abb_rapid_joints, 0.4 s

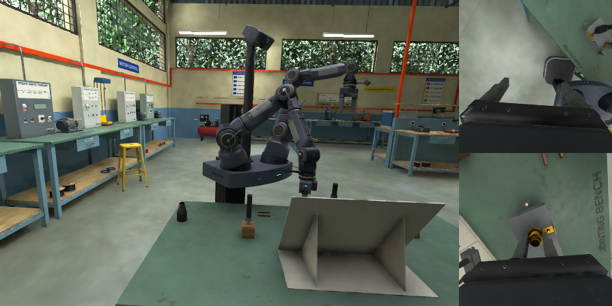R joints -56 70 -51 104 50 40 129, 432 -54 97, 0 0 -100, -55 83 0, 28. L joints 15 -6 -3 81 -20 98 -21, 313 422 500, 0 0 -100, 0 -100 0, 110. Torso joints 589. Base. Camera 1034 -913 515, -79 59 -19, 59 80 3
T_ROB_R: MoveAbsJ [-55.8,69.9,-51.5,104.1,50.0,40.3,129.0], vmax, fine, tool0;
T_ROB_R: g_MoveTo 28.0;
T_ROB_L: MoveAbsJ [14.5,-6.3,-2.9,81.2,-19.6,98.4,-21.5], vmax, fine, tool0;
T_ROB_L: g_MoveTo 110.0;
Set_torso [588.9];
Set_base [0.0,0.0,0.0];

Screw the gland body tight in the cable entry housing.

T_ROB_R: MoveAbsJ [-55.7,69.8,-51.3,104.0,49.6,40.3,128.2], vmax, fine, tool0;
T_ROB_R: g_MoveTo 43.0;
Set_base [0.1,0.0,0.0];
